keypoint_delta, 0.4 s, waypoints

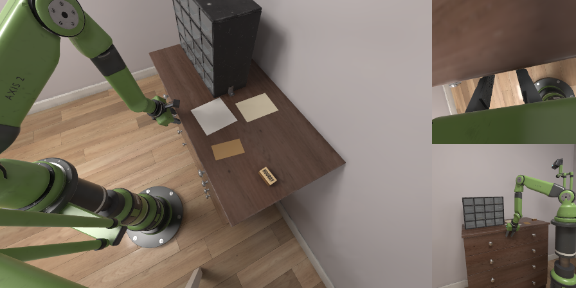R -172 618 452, 36 86 36, 43 19 -88, 41. Camera 698, 0 89 46, 100 0 0

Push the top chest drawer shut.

R484486494502496505505498497
